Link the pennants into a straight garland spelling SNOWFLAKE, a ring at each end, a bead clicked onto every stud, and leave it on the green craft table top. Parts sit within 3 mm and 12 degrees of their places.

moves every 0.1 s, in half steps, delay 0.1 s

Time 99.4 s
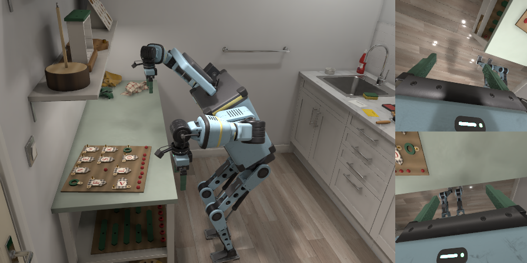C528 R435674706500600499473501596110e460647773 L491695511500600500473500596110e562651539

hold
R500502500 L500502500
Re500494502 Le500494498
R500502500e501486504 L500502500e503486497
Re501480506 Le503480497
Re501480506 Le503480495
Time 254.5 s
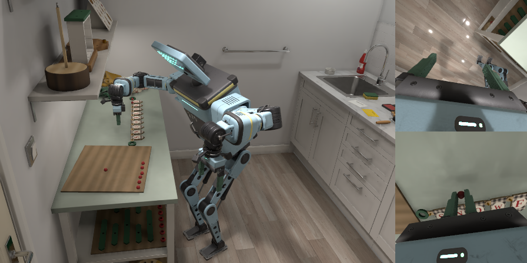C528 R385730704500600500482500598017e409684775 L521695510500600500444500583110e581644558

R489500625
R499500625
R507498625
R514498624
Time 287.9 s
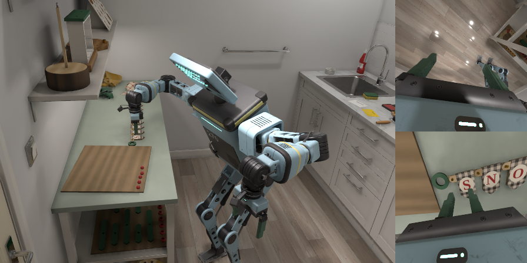C528 R418730674500600501481499598033e458677742 L550695453500600500443500582110e610644501

R531500376e423526424
R531502376
R529500375
R531500376
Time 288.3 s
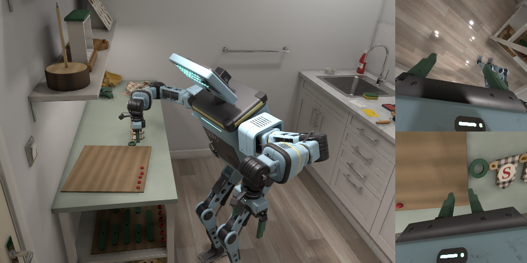C528 R425730648500600500481500598033e442683726 L550695453500600500443500582110e610645501

R531500378
R531500378e452512382
R529500377
R530502380
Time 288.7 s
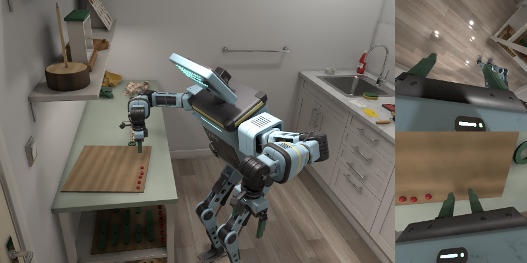C528 R432730621500600500482500598033e430687701 L550694453500600500443500582110e610644501

R527508393
R522512415
R514520448
R507524477
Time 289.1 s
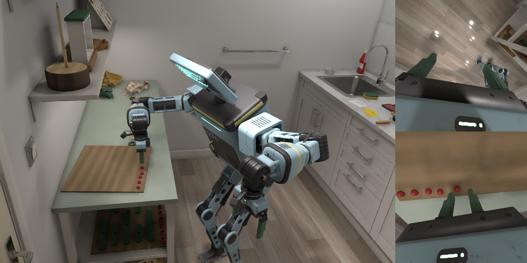C528 R438732601500600501481500598033e426690677 L550695453500600500443500582110e610644501

R501516494
R500506500
hold
hold
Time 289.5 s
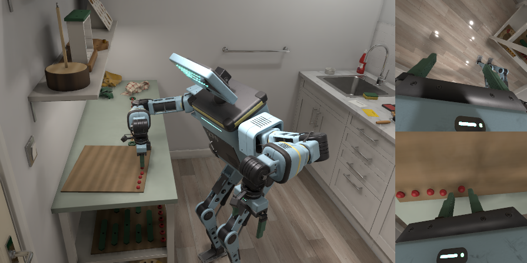C528 R439735599500600500482500598033e427692674 L550694453500600500443500582110e610644501

hold
R498512501
R497524503
R497530503
R498526501e501504502
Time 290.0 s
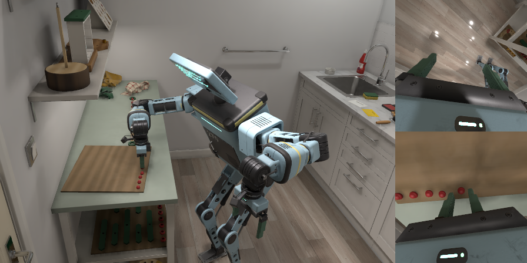C528 R438737599500600500481500598033e427693675 L550695453500600500443500582110e610644501

R500516500
hold
hold
hold
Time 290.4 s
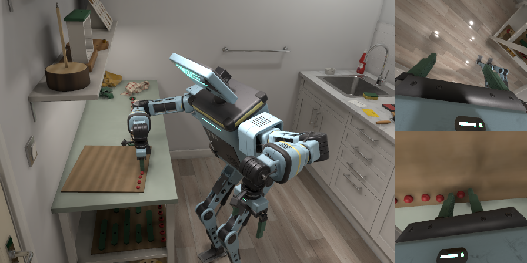C528 R438741600500600500481500598033e427694676 L550695453500600500443500582110e610644501

R498500500500500500468
hold
R500500500
hold
R500492500
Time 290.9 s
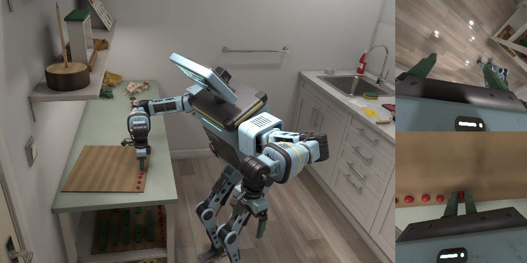C528 R438741600500600500481500598017e427694676 L550695453500600500443500582110e610644501

R500480500
R498464508
R494450523
R485452554
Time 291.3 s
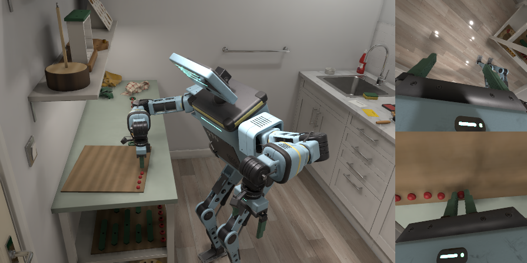C528 R438737600500600500481500598017e427692676 L550695453500600500443500582110e610644501

R477472589
R471490614
R469498622
R467500622e539480622
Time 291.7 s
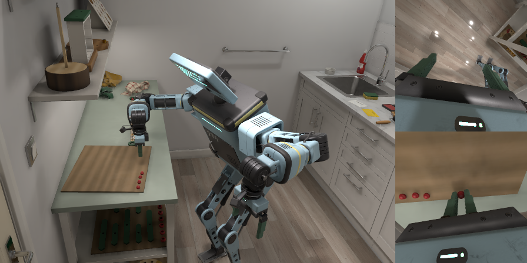C528 R433730617500600500481500598017e428688693 L550695453500600500443500582110e610644501

R470500620
R470500620
R468500620
R468500620
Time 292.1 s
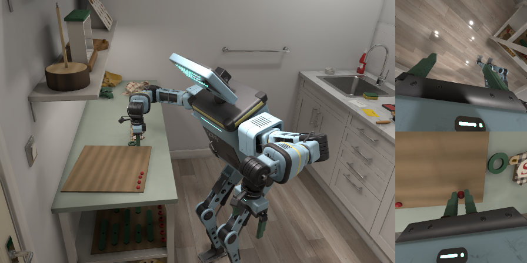C528 R426730643500600499481501598017e438684719 L550695453500600500443500582110e610645501

R470500620
R469500622
R469500622
R469498622
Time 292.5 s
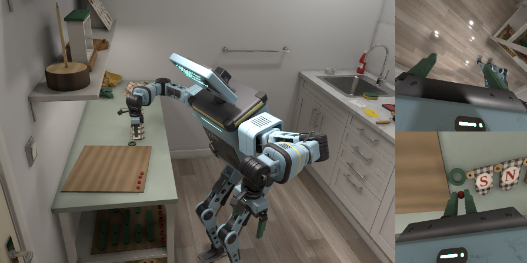C528 R418730669500600499481501598017e453679738 L550695453500600500443500582110e610645501

R470498620
R468500620502500500500e554484533
R470500620
R469500622
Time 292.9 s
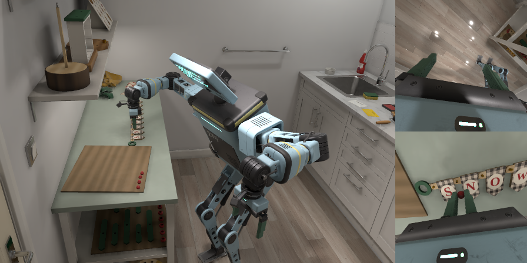C528 R411730694500600500481500598017e467674748 L550694453500600500443500582110e610644501

R470502620502500499500
R470500620
R470498620
R472506609e507506504
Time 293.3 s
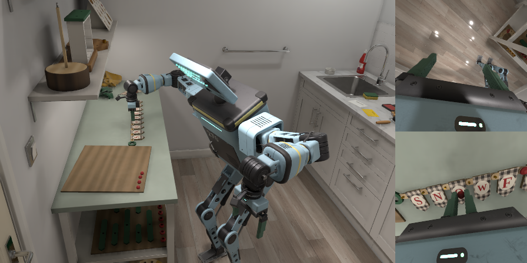C528 R403730720501600500481500598017e474671751 L550695453500600500443500582110e610644501

R477520589e498508500
R484530558
R492532525
R497522503
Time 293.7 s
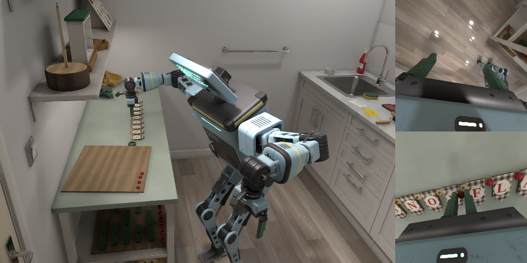C528 R398734739500600500481500598017e474672751 L550695453500600500443500582110e610645501

R500512498500500500500
hold
hold
hold
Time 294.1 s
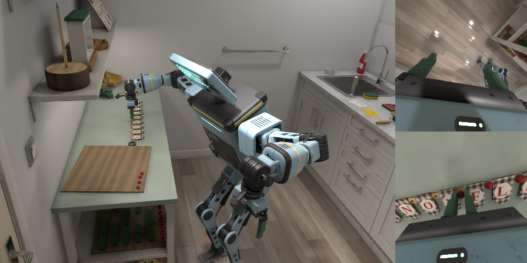C528 R398737740500600500482500598017e473672751 L550695453500600500443500582110e610645501

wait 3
R500506498
R500514498
R500518498
R500518500
R500516500
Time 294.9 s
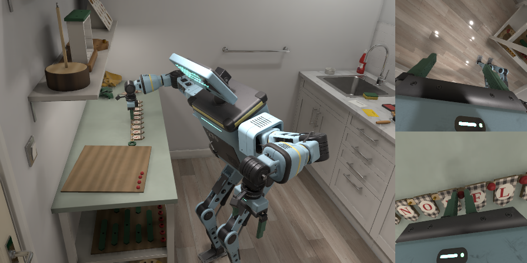C528 R398739739500600500482500598017e473672751 L550695453500600500443500582110e610645501

R500516500
R500516500
R500522500
hold
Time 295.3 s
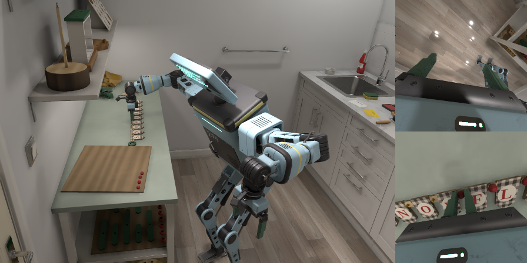C528 R398741739500600500482500598017e473672751 L551695453500600500443500582110e610645501

hold
R500514500
R500506500
R500500500
R500494500
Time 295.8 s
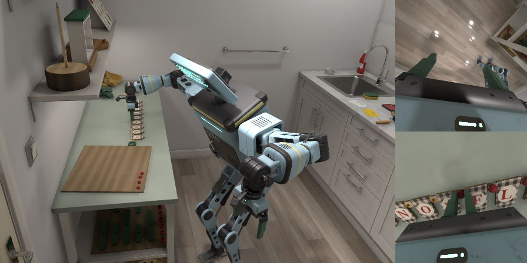C528 R398741739500600500482500598017e473672751 L551695453500600500443500582110e610645501

R500492500
hold
hold
hold
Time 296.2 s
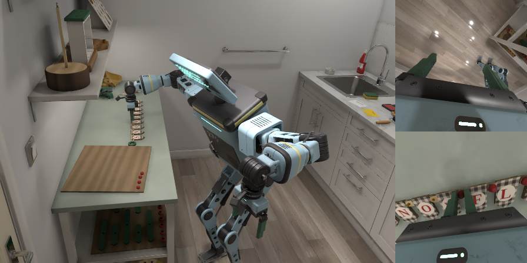C528 R398740739500600500482500598017e473672751 L550694453500600500443500582110e610645501

hold
R500502500
R500506500
hold
R500502500500500500516
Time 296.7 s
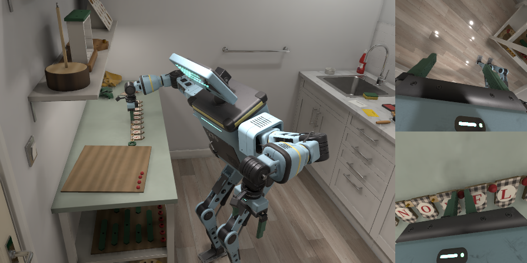C528 R398741739500600500482500598017e473672751 L550694453500600500443500582110e610645501

hold
hold
hold
R500498500
R500488500
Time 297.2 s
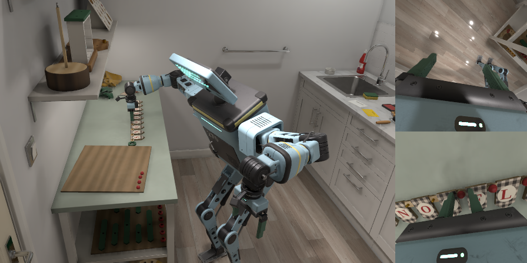C528 R398741739500600500482500598033e473672751 L550694453500600500443500582110e610645501

R500474498
R504456484500498500500
R508446465500496500500
R516460432500490500500
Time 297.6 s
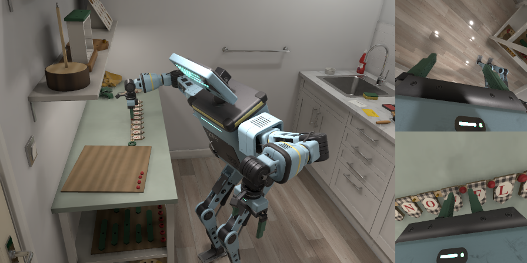C528 R399734737500600500480500598033e474671751 L550694453500600500443500582110e610645501

R523482401500486500500e498504500
R530496384500482500500e492512498
R528500379500482500500
R528500381498482500500
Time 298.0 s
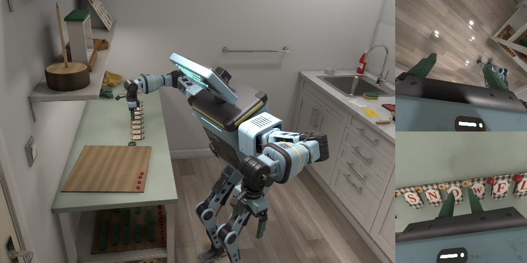C528 R404730716499600501470499595033e474672751 L550694453500600500443500582110e610644501

R530502380499482498500
R530500380499484498500
R528500379498484500500
R528502381498482500500
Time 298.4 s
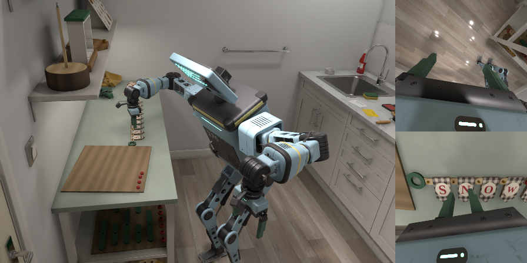C528 R412730691500600500458500591033e466674747 L550695453500600500443500582110e610644501

R528502381500482500500
R528500381500482500500
R530500382498482500500
R530500380498482500500
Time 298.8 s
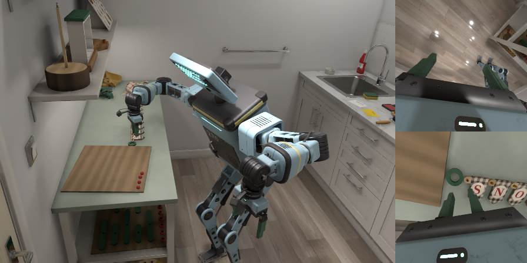C528 R418730665500600501446500584033e452679737 L550695453500600500443500582110e610644501

R530502380500484500500e428520413
R528502379500484500500e432518404
R528498381500482500500e439520399
R530500382498482500500e448520391
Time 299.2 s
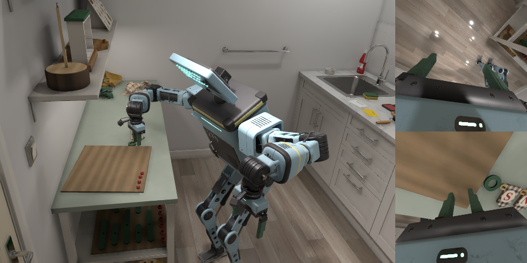C528 R425730640500600501436499577033e437684718 L550694453500600500443500582110e610644501

R530502382498482500500e456516389
R530500380500482500500e464512383
R530500380500482500500e473508379
R530500382500484500500e483506381
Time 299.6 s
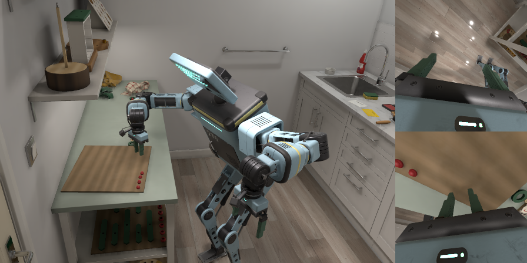C528 R433730614500600501426500567033e428688693 L550694453500600500443500582110e610644501

R527500385498484500500e492504385
R526506399498484500500e501504402
R521514419498488501500
R511520451498492501500
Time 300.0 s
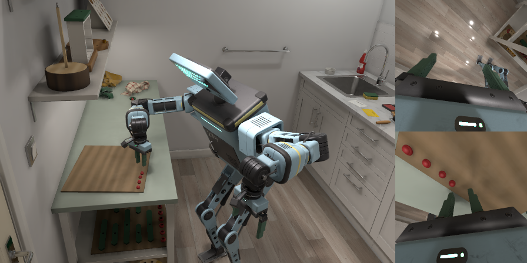C528 R439731591500600501419500558033e427689669 L550694453500600500443500582110e610644501

R505524481
R501516496
R500506500500500500500
hold
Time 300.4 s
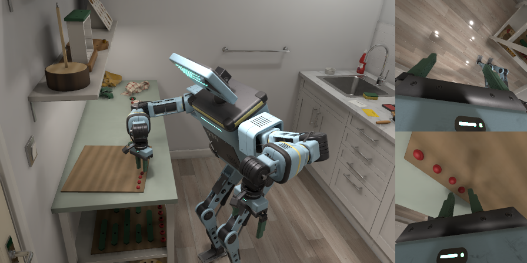C528 R440735587500600500418500557033e428691662 L550694453500600500443500582110e610644501

hold
hold
R500512502
R500524502
R500530502
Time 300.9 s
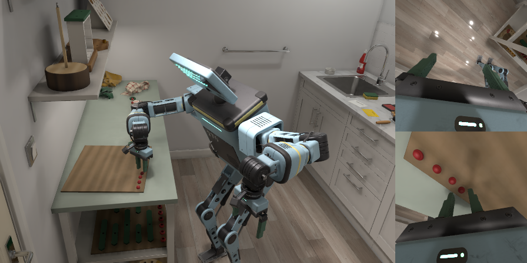C528 R440736587500600500418500557033e428691662 L550694453500600500443500582110e610644501

R498526500
R500516500
R500506500
hold
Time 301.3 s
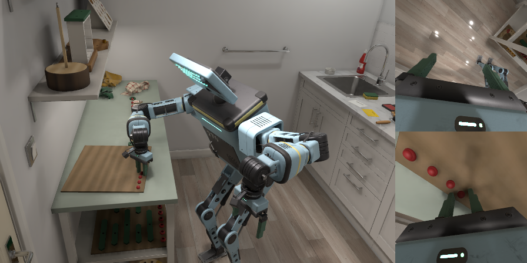C528 R440741587500600500418500557033e428694663 L550695453500600500443500582110e610644501

hold
R500500500500500500468
hold
hold
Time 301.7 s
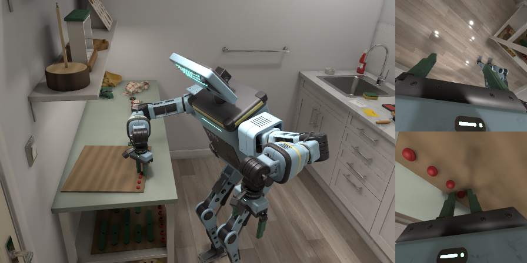C528 R440741587500600500418500557023e428694663 L550695453500600500443500582110e610644501

hold
R500498500
R500488500
R500474502
